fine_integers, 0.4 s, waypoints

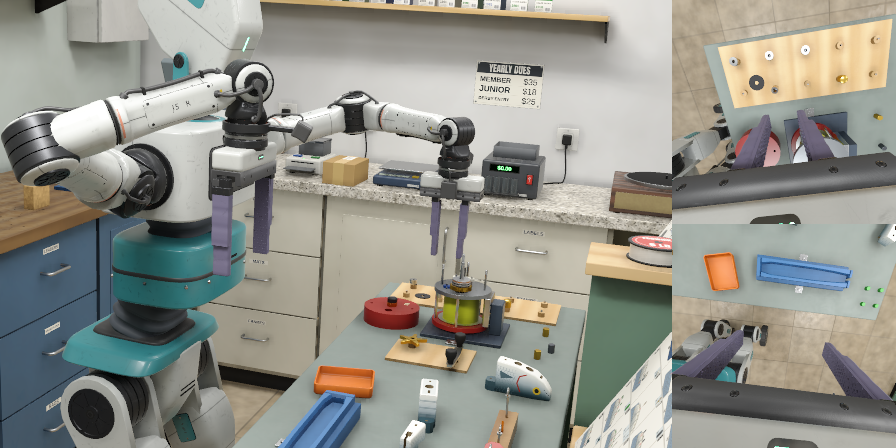R 320 -340 272, 0 0 -100, 0 -100 0, 128. L 486 365 135, 0 0 -100, 100 3 0, 43. Base. Camera 877 -1585 654, -31 92 -23, 94 33 5
31979,-33953,27160,31375,-20,27,12800,48629,36488,13450,21908,22492,49,4307,0,0,0

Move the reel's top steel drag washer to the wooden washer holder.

32000,-33983,27129,31384,-19,23,12800,54530,22832,19533,21934,22515,13,4307,4,1,2
